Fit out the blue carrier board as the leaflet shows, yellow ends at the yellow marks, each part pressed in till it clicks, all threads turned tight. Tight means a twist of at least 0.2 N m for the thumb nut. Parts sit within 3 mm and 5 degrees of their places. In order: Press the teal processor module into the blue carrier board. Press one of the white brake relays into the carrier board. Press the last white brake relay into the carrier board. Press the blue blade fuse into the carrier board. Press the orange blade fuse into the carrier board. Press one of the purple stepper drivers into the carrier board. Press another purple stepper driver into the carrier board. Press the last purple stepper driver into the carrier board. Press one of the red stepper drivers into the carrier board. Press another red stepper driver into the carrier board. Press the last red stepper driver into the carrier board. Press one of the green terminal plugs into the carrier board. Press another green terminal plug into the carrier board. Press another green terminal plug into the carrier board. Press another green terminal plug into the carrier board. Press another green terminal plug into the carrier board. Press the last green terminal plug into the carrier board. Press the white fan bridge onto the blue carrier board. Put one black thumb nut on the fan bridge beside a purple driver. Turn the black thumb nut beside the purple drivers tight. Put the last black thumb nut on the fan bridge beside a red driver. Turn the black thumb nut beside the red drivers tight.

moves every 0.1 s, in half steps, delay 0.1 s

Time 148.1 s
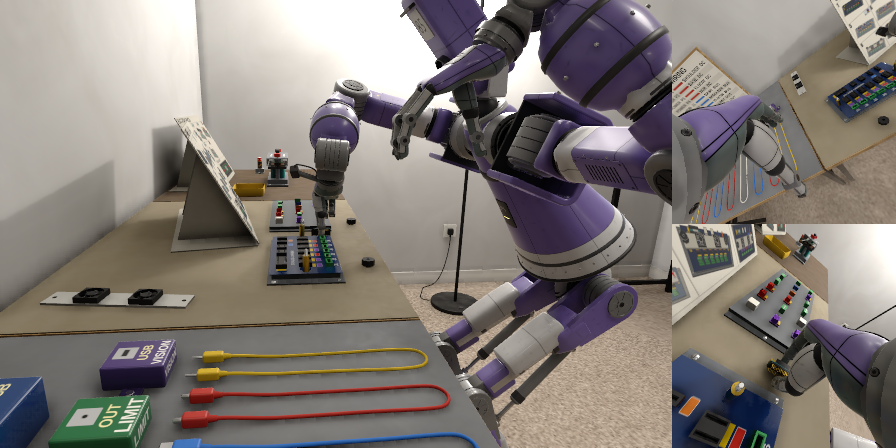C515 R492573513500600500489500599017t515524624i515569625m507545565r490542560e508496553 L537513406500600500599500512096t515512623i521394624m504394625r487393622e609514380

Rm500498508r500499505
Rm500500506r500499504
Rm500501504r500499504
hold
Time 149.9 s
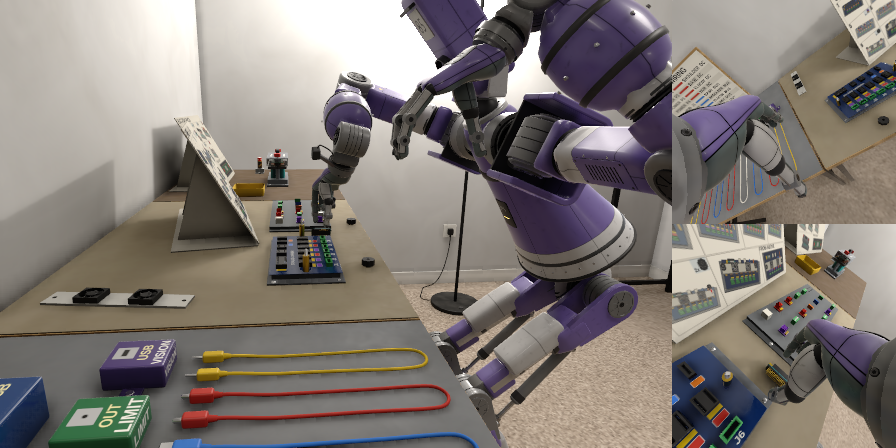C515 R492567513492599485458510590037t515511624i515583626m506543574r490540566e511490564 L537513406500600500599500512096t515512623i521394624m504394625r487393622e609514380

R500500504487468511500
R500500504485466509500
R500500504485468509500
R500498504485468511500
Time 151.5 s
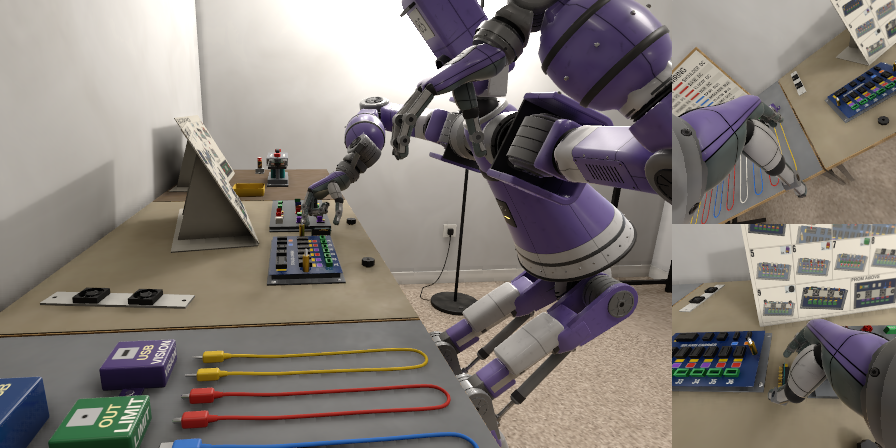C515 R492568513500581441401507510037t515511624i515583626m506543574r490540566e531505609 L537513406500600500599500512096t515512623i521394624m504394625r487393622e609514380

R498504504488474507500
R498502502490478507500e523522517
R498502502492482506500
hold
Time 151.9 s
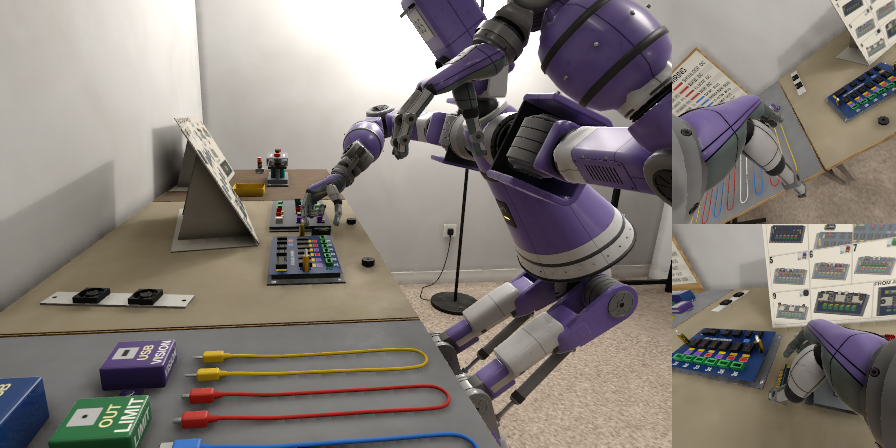C515 R492568514507576436400501491037t515511624i515583626m506543574r490540566e537511615 L537512406500600500599500512096t515512623i521394624m504394625r487393622e609514380

hold
hold
hold
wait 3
R498510502500496502500t500499500
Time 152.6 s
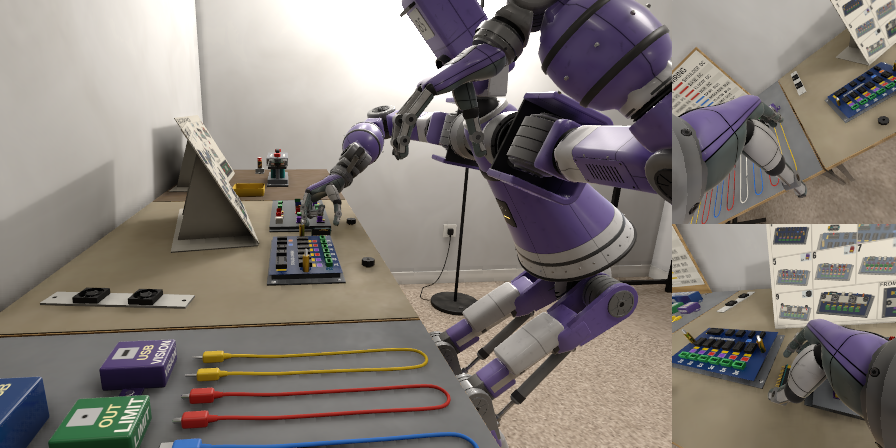C515 R492568514508575435401500488037t515511624i515583626m506543574r490540566e538512616 L537513406500600500599500512096t515512623i521394624m504394625r487393622e610514380

R494518502500494502500
R494522502500496500500
R498520500e500520502
R500518500
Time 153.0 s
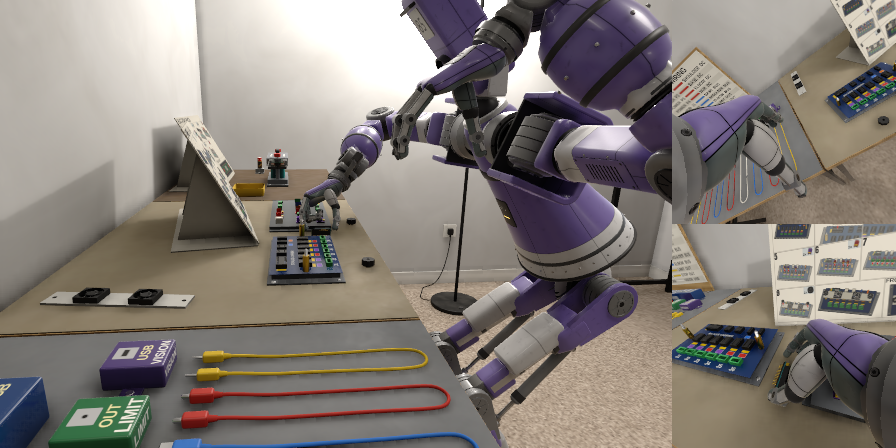C515 R491572514509575435401500485038t515510624i515583626m506543574r490540566e538513616 L537513406500600500599500512096t515512623i521394624m504394625r487393622e610514380

R500516502
hold
hold
R500502500
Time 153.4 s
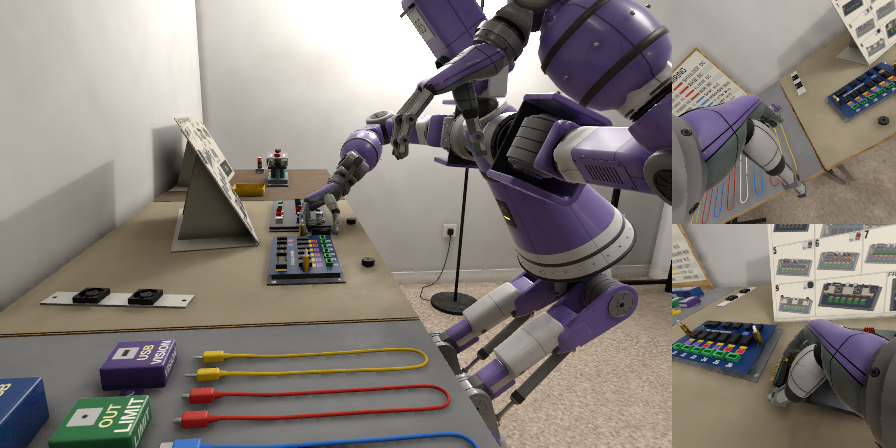C515 R491574514509575435401500486038t515510624i515583626m506543574r490540566e538516616 L537513406500600500599500512096t515512623i521394624m504394625r487393622e609514380

Rt500505500i500495500
hold
Rt500505500
Rt500504500i500495500
Rt500504500i500495500
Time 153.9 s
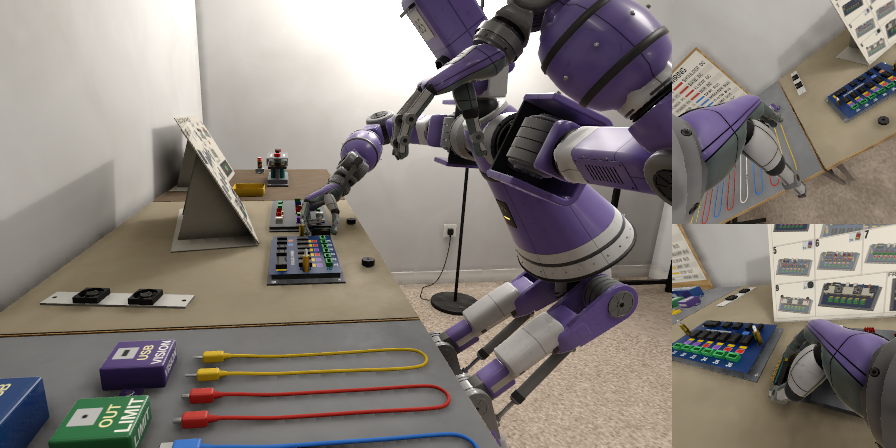C515 R491574514509575435401500486032t516514624i515579626m506543574r490540566e538516616 L537513406500600500599500512096t515512623i521394624m504394625r487393622e609514380

Ri500495500
Rt499499500i500499500
Rt499504500i500495499m500500499r500500499
Rt500510499i501490498m501500497r500500497
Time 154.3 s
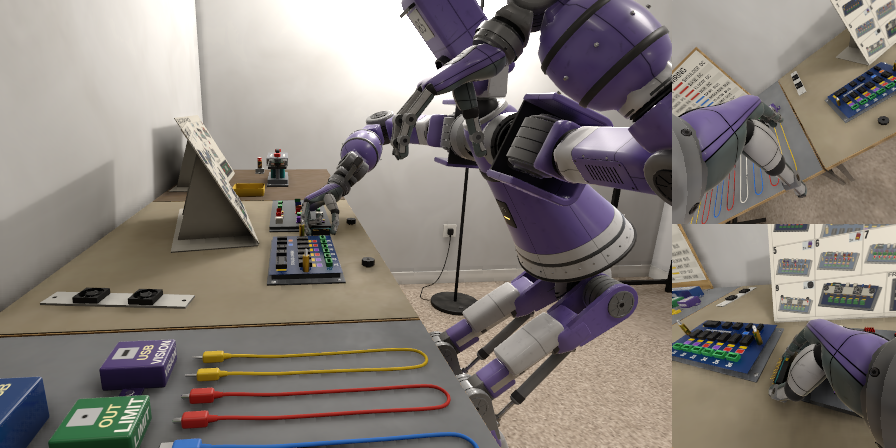C515 R491574514509575435401500486030t516515624i515576626m506543574r490540566e538516616 L537513406500600500599500512096t515512623i521394624m504394625r487393622e609514380

Rt500514498i501487497
Ri501489498m500500497r500500497
Rt500511498i501490498m500500497r500500497
Rt500507499i500493499m500500497
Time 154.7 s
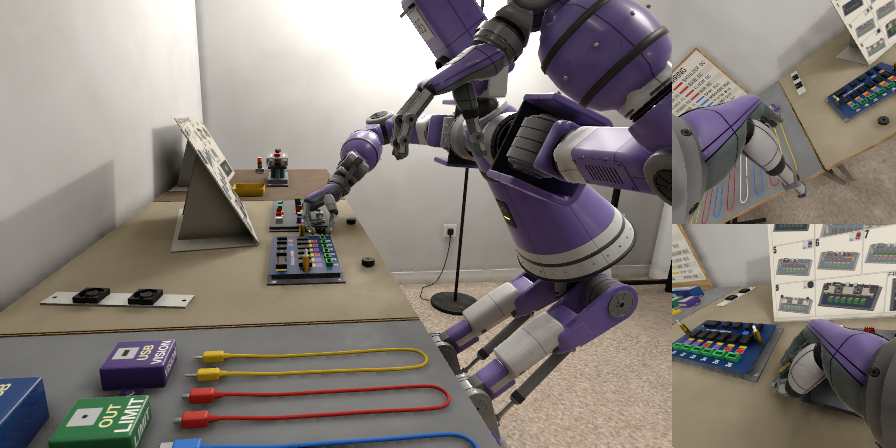C515 R491574514509575435401500486011t516527623i516564623m506543571r490540563e538516616 L537513406500600500599500512096t515512623i521394624m504394625r487393622e609514380

Rt500506499i500494499m500500497r500500497
Rt500505500i500495500m500500497r500500497
Rt500505499i500496500m500500497
Rt500505499
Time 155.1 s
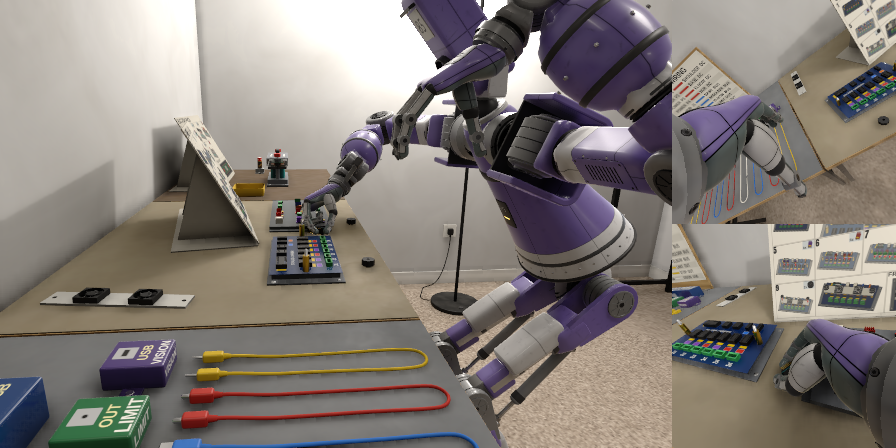C515 R491574514509575435401500486003t516532622i517557623m506543567r490541559e538516616 L537513406500600500599500512096t515512623i521394624m504394625r487393622e609514380

Rt500501499i500499499m500500499
Rt500498500i500502500m500500502r500500501
Rt500497500i500503500
Rt500497500i500504500
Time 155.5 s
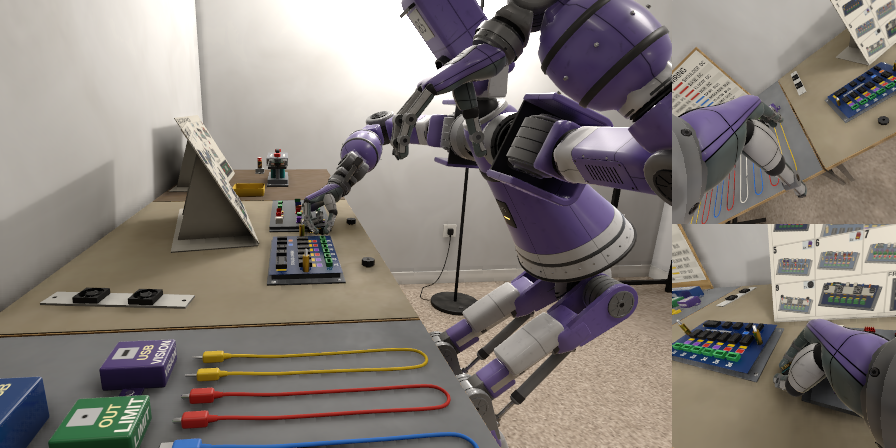C515 R491574514509575435401500486003t516532622i517557623m507543566r490540559e538516616 L537513406500600500599500512096t515512623i521394624m504394625r487393622e609514380

Rt500497500i500503500
Rt500496500i500504500
Rt499492501i499510502m500500503r500500502
Rt499491502i499512502r500500505
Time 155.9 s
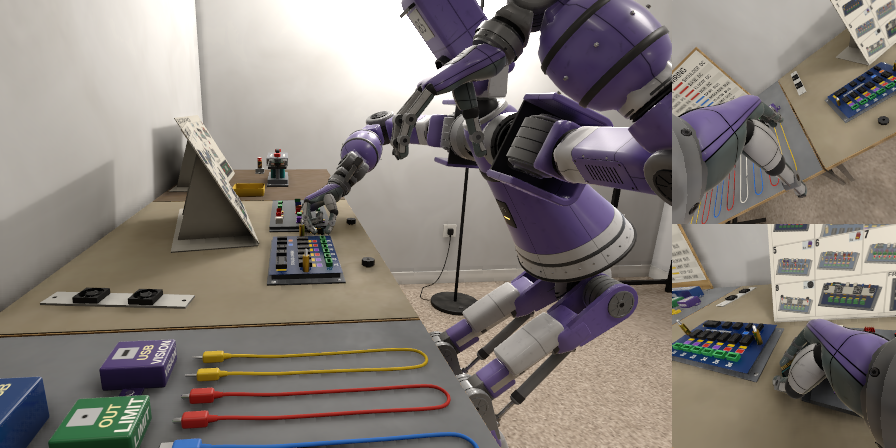C515 R491574514509575435401500486009t516528622i517562623m506543567r490540560e538516616 L537513406500600500599500512096t515512623i521394624m504394625r487393622e609514380

Ri499510502m500500504r500500506
Rt500495501i499506501m500500505r500500507
Rt500497501m500501505r500500505
Rt500497501i500502501m500501506
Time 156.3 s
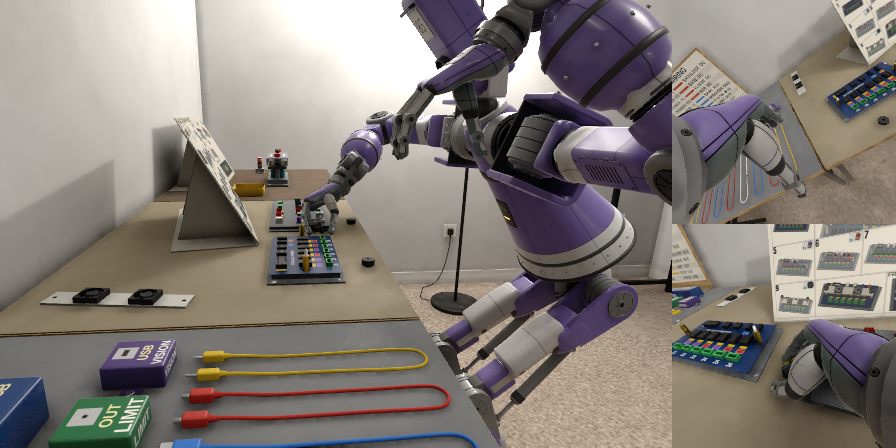C515 R491574514509575435401500486023t515520624i515573625m506543573r490540567e538516616 L537513406500600500599500512096t515512623i521394624m504394625r487393622e609514380

Ri500501500m499502504
Rt499498500
Rt499498500m499500500
Rm500500498
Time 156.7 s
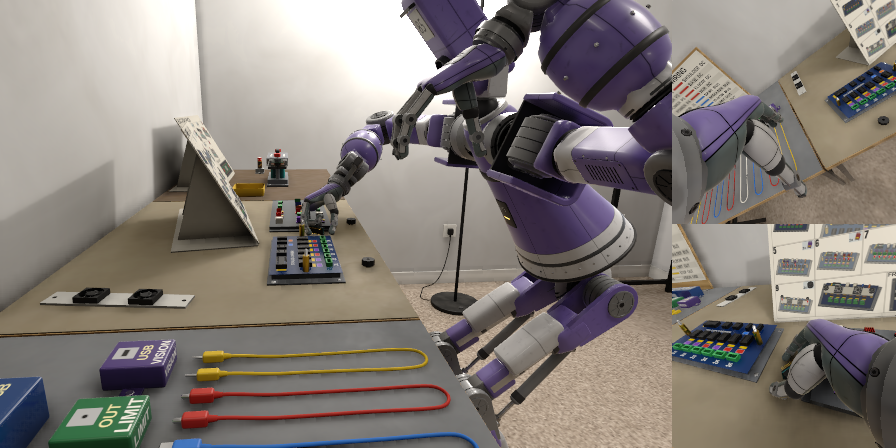C515 R491574514509575435401500486026t516519625i515575625m506545577r490540568e538516616 L537513406500600500599500512096t515512623i521394624m504394625r487393622e609514380

Rr500500499
Rt498498500m501500498
Rm500499499
Rm500499499r500501499
R500494500r500501499
R500484500t498500499r500500499
R500476502500502500500t500508500i500494500
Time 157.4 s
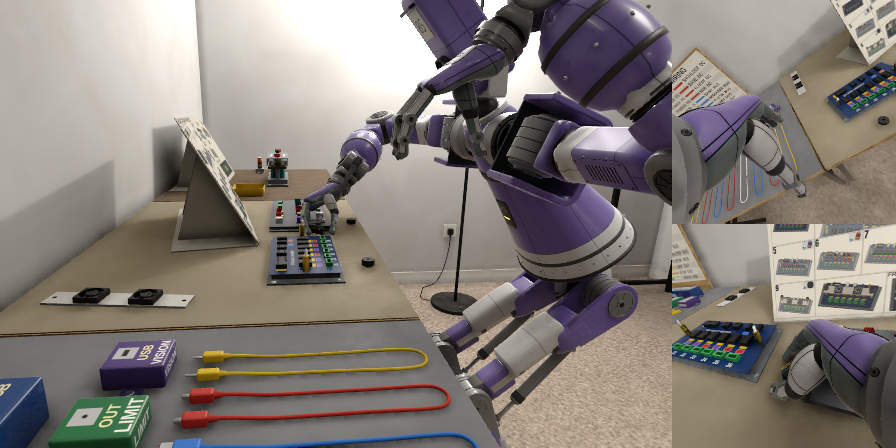C515 R491574514509575435401500486027t515517625i515575625m506543574r490541567e538516616 L537513406500600500599500512096t515512623i521394624m504394625r487393622e609514380

R500474504502506500500t501513500i500489500
R502482506506516498500i500489500
R504490508512526499500t500511500i500489500
R503496510514532497500t500503499i500497499r500500499
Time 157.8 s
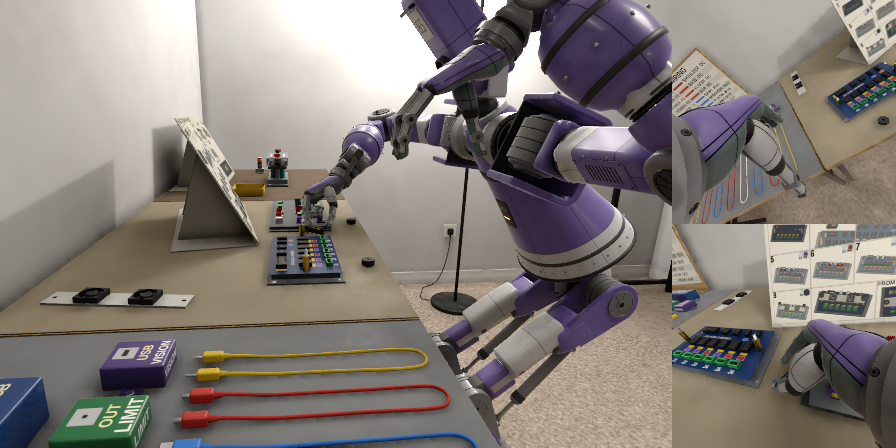C515 R491569515506577436400501491012t515527625i515566625m506543574r490540566e539514616 L537513406500600500599500512096t515512623i521394624m504394625r487393622e609514380

R501498512514534497500t500499500i500499500r500500499
R501498512514534497500t500502500i500498500r501500500
R501500512514534499500t500503500i500497500r501500500e466486470
R501498510516534499500t500501500i500501500r500500501
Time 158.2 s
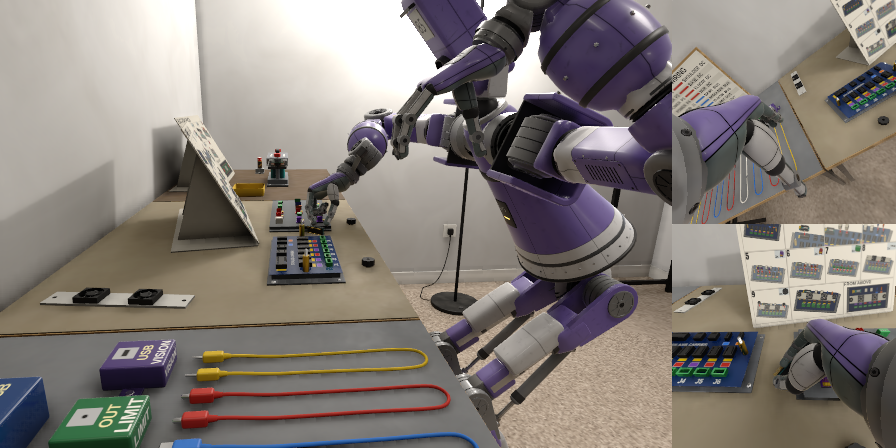C515 R491569518493583444401503516007t515530624i515562625m506543574r490540566e535514613 L537513406500600500599500512096t515512623i521394624m504394625r487393622e609514380

R501498510516534497500t500501500i500499500
R501500510514532497500t501505499i501496499m500500499r499500499
R501498510512530499500t500502500i500498500m501500500r499500500
R502500506510520499500t500504499i500497499m500500499r500500499
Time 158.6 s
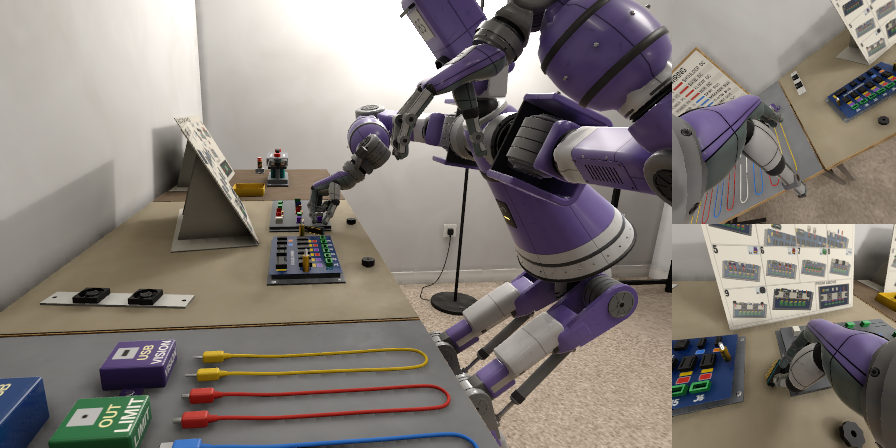C515 R491569521482588456408501540003t515533624i516560625m506543574r490540566e526511605 L537513406500600500599500512096t515512623i521394624m504394625r487393622e609514380

R500500502t499498501i499503501m500500501r500500501
Rt500501500i500499500m499500500r501500500
R500500500500500500500t501506498i501495498m500500498r500500498
Rt500499500i500500501m500501500r501500500
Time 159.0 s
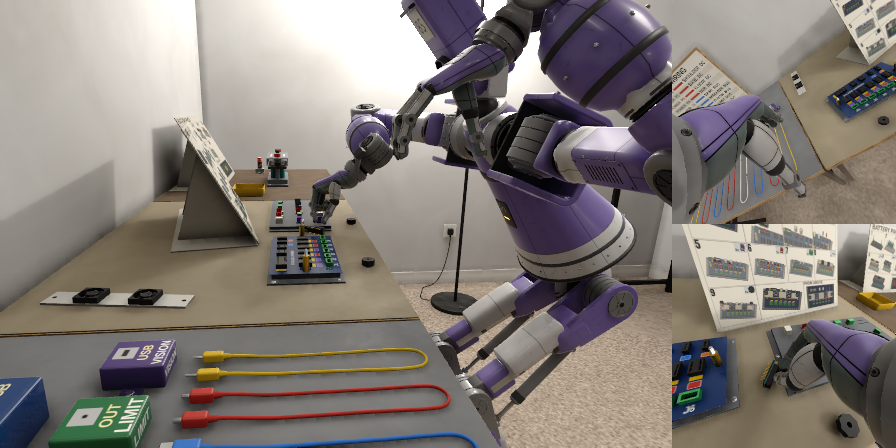C515 R491568522479590462412500548001t515535624i516558625m506543574r490540566e523510602 L537513406500600500599500512096t515512623i521394624m504394625r487393622e609514380

Ri500502501m500500501r500500501
hold
hold
hold
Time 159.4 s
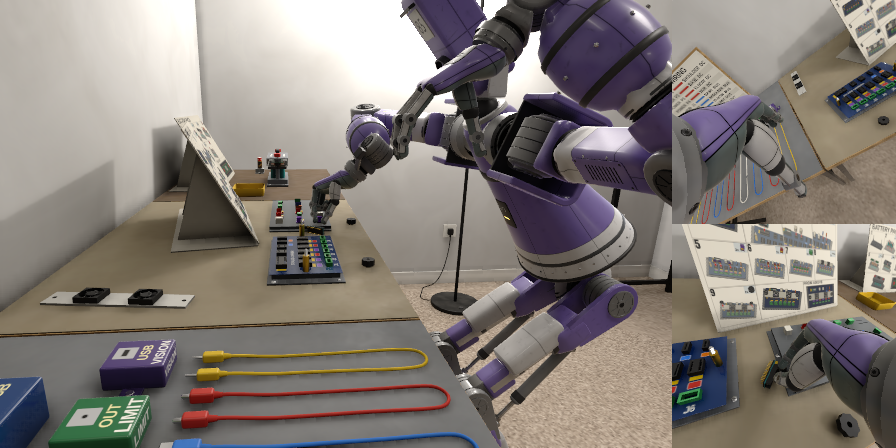C515 R491569522479590462412500548002t515534624i516559625m506543575r490540566e523510602 L537513406500600500599500512096t515512623i521394624m504394625r487393622e609514380

R500504500500504500500
R500506500500508500500
R500510500
R500512500
R500514502
